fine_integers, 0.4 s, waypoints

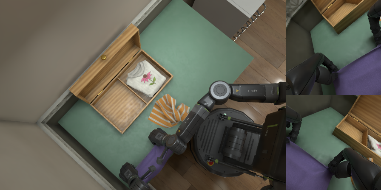R 545 173 805, -13 22 -97, 94 -29 -20, 0, tips 16 42 124, 25 47 125, 6 48 125, -10 43 56, -22 42 51. L 613 344 803, -18 7 -98, -91 37 20, 0, tips 15 -37 124, 24 -48 125, 6 -48 125, -10 -43 56, -22 -41 51. Base. Camera 628 150 2115, 5 -15 -99, -94 -33 0
54465,17276,80488,-23397,-16861,-256,0,1640,4172,12372,2486,4745,12482,587,4824,12450,-981,4271,5595,-2193,4161,5115,61262,34370,80343,16840,-25063,-2447,0,1529,-3696,12409,2433,-4782,12488,647,-4753,12450,-982,-4287,5561,-2180,-4148,5103,0,0,0

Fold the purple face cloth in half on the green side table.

57590,15968,80452,-23457,-16512,-70,0,1975,7440,10535,1720,3045,11676,438,3313,11507,-993,4246,5617,-2159,4163,5120,64367,33158,80400,16752,-24930,-2805,0,1991,-7165,10587,1734,-3052,11573,433,-3258,11477,-1070,-4257,5569,-2142,-4128,5135,5,-5,0
